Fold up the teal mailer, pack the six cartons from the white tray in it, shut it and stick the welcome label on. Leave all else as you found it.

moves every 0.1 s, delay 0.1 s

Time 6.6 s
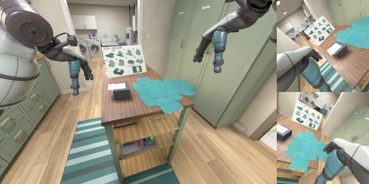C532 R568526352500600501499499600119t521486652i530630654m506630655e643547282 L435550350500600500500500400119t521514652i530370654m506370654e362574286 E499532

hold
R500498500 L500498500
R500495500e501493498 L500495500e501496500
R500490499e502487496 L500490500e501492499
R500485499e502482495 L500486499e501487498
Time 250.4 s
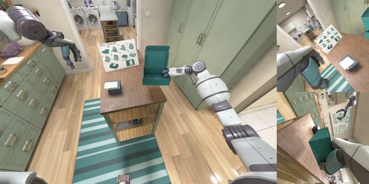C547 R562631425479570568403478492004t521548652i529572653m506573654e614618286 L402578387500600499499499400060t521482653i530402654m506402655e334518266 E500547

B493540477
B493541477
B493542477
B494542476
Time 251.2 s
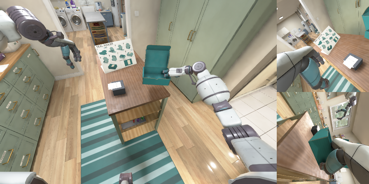C547 R562631425479570568403478492004t522547652i530572653m505573653e615618286 L402578387500600499499499400060t521482653i530402654m506402655e334518266 E500547

B493543475
B493543476
B493543476
B494543476
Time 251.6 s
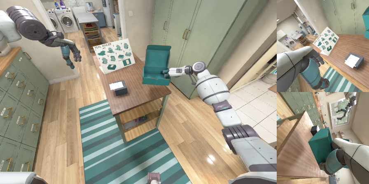C547 R562631425479570568403478492004t522547652i530572653m505573653e616618287 L402578387500600499499499400060t521482653i530402654m506402655e336518266 E500547

B494542476
B493542477
B493541477
B493541477
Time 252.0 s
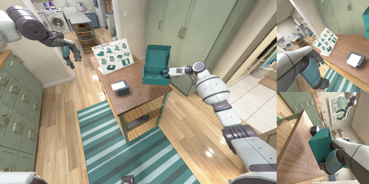C547 R562631425479570568403478492004t522547652i530572653m505573653e615618286 L402578387500600499499499400060t521482653i530402654m506402655e334518266 E500547

B494540477
B494540477
B494539478
B494538478
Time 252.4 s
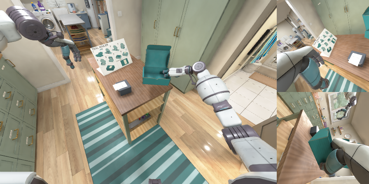C547 R562631425479570568403478492004t522547652i530572653m505573653e615618286 L402578387500600499499499400060t521482653i530402654m506402655e334518266 E500547

B494537479
B494537479
B494536480
B494534481
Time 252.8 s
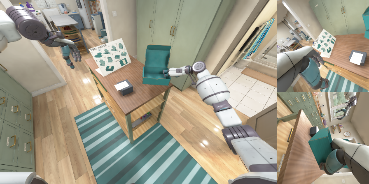C547 R562631425479570568403478492004t522547652i530572653m505573653e615618286 L402578387500600499499499400060t521482653i530402654m506402655e334518266 E500547

B494533482
B495532482
B495531482
B495529483
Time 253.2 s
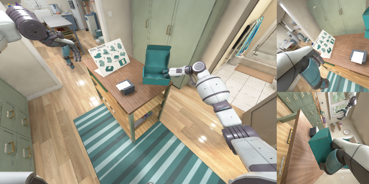C547 R562631425479570568403478492004t522547652i530572653m505573653e615618286 L402578387500600499499499400060t521482653i530402654m506402655e334518266 E500547

B495528484
B496527485
B496525486
B496523487
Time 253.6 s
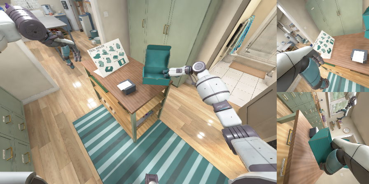C547 R562631425479570568403478492004t522547652i530572653m505573653e615618286 L402578387500600499499499400060t521482653i530402654m506402655e334518266 E500547

B496522488
B497521489
B497519489
B497517490
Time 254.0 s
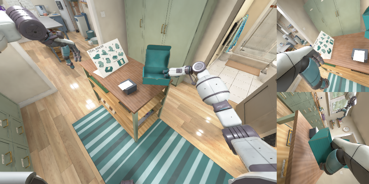C547 R562631425479570568403478492004t522547652i530572653m505573653e615618286 L402578387500600499499499400060t521482653i530402654m506402655e334518266 E500547

B497515491
B498514493
Rt504519493i499486495m501492497 B498512493
B498510494
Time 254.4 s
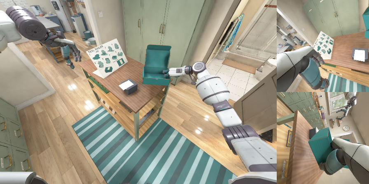C547 R562631425479570568403478492004t522547652i530571653m505573653e615618286 L402578387500600499499499400060t521482653i530402654m506402655e334518266 E500547

B498508495
B499506497
B499505498
B500503498
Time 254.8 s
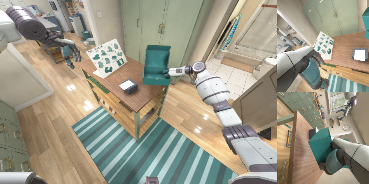C547 R562631425479570568403478492004t522547652i529571654m506573653e615618286 L402578387500600499499499400060t521482653i530402654m506402655e334518266 E500547

hold
B500501499
B501502499
B502504498
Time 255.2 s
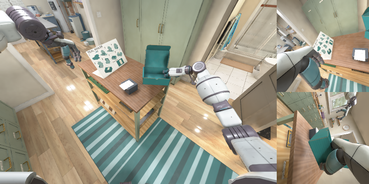C547 R562631425479570568403478492004t522547652i529571654m506573653e614618286 L402578387500600499499499400060t521482653i530402654m506402655e334518266 E500547

B503506497
B503509496
B504510496
B504512495
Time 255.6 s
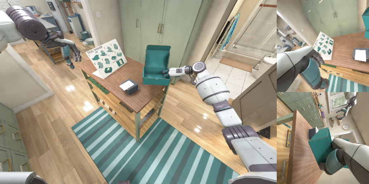C547 R562631425479570568403478492004t522547652i529571654m506573653e615618286 L402578387500600499499499400060t521482653i530402654m506402655e334518266 E500547

B505513494
B506515492
B507516492
B508518491
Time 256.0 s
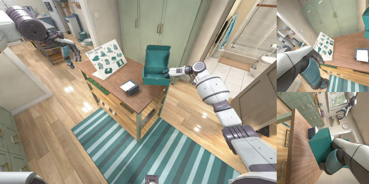C547 R562631425479570568403478492004t522547652i529571654m506573653e614618286 L402578387500600499499499400060t521482653i530402654m506402655e334518267 E500547

B508519490
B509521489
B510523489
B510524489
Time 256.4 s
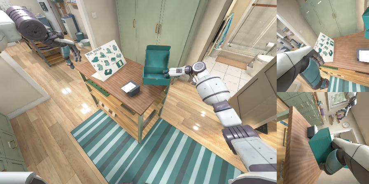C547 R562631425479570568403478492004t522547652i529571654m506573653e614618286 L402578387500600499499499400060t521482653i530402654m506402655e334518266 E500547

B511525488
B511527487
B512529486
B512530485
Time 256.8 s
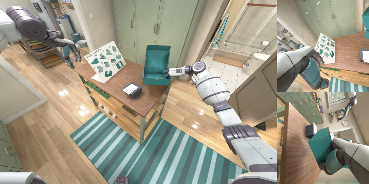C547 R562631425479570568403478492004t522547652i529571654m506573653e614618286 L402578387500600499499499400060t521482653i530402654m506402655e334518266 E500547

B513531485
B514532484
B515533484
B515534483
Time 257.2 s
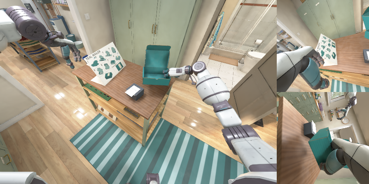C547 R562631425479570568403478492004t522547652i529571654m506573653e615618286 L402578387500600499499499400060t521482653i530402654m506402655e334518266 E500547

B515535483
B515536482
B516537481
B516538481
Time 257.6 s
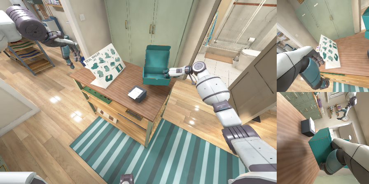C547 R562631425479570568403478492004t522547652i529571654m506573653e615618286 L402578387500600499499499400060t521482653i530402654m506402655e334518266 E500547

B516539481
B517539481
B518540480
B518541480
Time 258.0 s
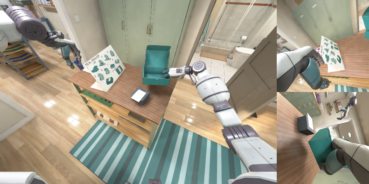C547 R562631425479570568403478492004t522547652i529571654m506573653e615618286 L402578387500600499499499400060t521482653i530402654m506402655e334518266 E500547

B517541480
B517541480
B518542479
B519542479
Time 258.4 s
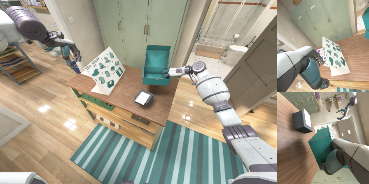C547 R562631425479570568403478492004t522547652i529571654m506573653e615618286 L402578387500600499499499400060t521482653i530402654m506402655e334518267 E500547

B519542479
B518543479
B518543479
B518543479
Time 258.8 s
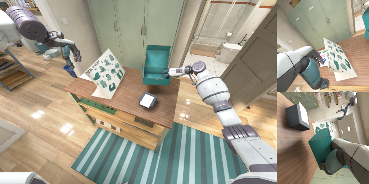C547 R562631425479570568403478492004t522547652i529571654m506573653e615618286 L402578387500600499499499400060t521482653i530402654m506402655e334518266 E500547

B518542479
B518542479
B519542479
B519542479
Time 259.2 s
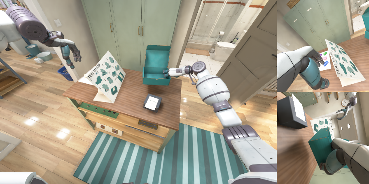C547 R562631425479570568403478492004t522547652i529571654m506573653e616618286 L402578387500600499499499400060t521482653i530402654m506402655e336518264 E500547

B518542479
B517541480
B517541480
B517540481
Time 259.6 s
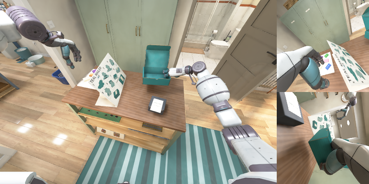C547 R562631425479570568403478492004t522547652i529571654m506573653e615618286 L402578387500600499499499400060t521482653i530402654m506402655e334518266 E500547

B517539481
B517538481
B516538481
B516537481
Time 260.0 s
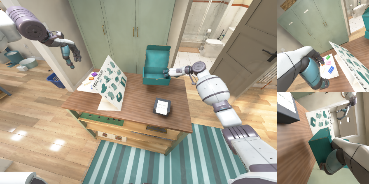C547 R562631425479570568403478492004t522547652i529571654m506573653e615618286 L402578387500600499499499400060t521482653i530402654m506402655e334518266 E500547

B515536482
B515535483
B515534484
B514533484
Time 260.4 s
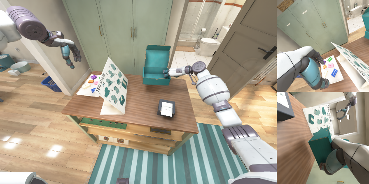C547 R562631425479570568403478492004t522547652i529571654m506573653e615618286 L402578387500600499499499400060t521482653i530402654m506402655e334518267 E500547

Rt503519493i500486494 B513532484
B513531484
B513530485
B512528486
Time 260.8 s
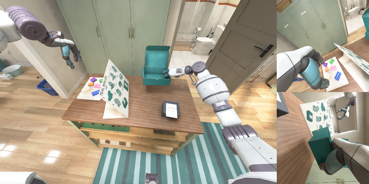C547 R562631425479570568403478492004t521547652i530571653m506573653e615618286 L402578387500600499499499400060t521482653i530402654m506402655e334518266 E500547

B511527487
B511525488
B510524488
B509522489
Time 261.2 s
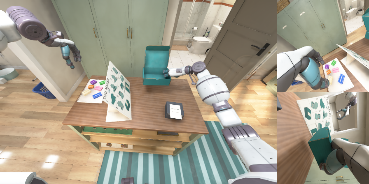C547 R562631425479570568403478492004t521547652i530571653m506573653e615618286 L402578387500600499499499400060t521482653i530402654m506402655e334518266 E500547

B509521490
B508520491
B508518491
B507516492
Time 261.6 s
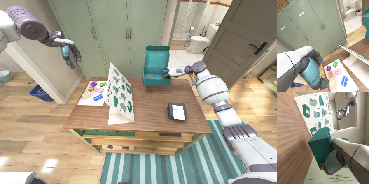C547 R562631425479570568403478492004t521547652i530571653m506573653e616618286 L402578387500600499499499400060t521482653i530402654m506402655e335518265 E500547

B506514493
B505513494
B505511494
B504510495
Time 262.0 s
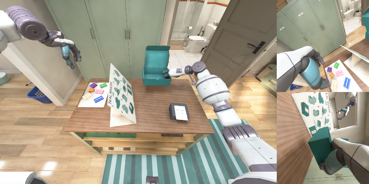C547 R562631425479570568403478492004t521547652i530571653m506573653e615618286 L402578387500600499499499400060t521482653i530402654m506402655e334518266 E500547

B503508496
B502506497
B502504498
hold
